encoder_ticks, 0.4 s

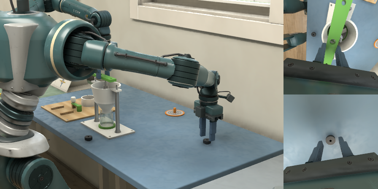R joints 72 58 -90 79 -97 73 -139, 494 -395 33, 0 0 -100, -33 -94 0, 44. L joints 110 13 -101 108 -73 78 -11, 348 -19 225, 0 0 -100, 97 -22 0, 27. Torso joints 393. Base. Camera -858 -1261 658, 72 63 -28, 65 -76 -1
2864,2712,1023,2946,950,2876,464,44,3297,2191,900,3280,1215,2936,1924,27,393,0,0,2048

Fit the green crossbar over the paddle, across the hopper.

2842,2700,1019,2928,944,2851,460,44,3284,2180,897,3226,1209,2940,1886,0,393,0,0,2048
